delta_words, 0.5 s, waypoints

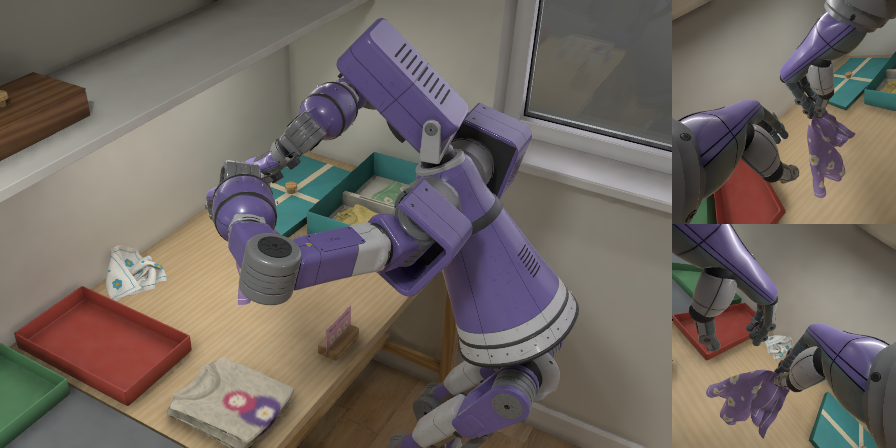R -192 989 1566, -10 99 -5, -97 -9 23, 0, tips 15 39 125, 21 50 126, 3 48 124, -13 47 122. L -223 986 1484, 6 99 13, 58 7 -81, 46, tips 15 -16 125, 21 -77 126, 4 -77 126, -13 -78 122. Base. Camera 1281, 0 55 83, 100 0 0

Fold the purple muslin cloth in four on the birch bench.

R right 0 tipaway 0 open 1t504535483i497478489m502493495r500500500 L left 30 near 54 tipnear 2 ccw 4 tipleft 3t500500500i500500500m500500500r500500500 B500500500
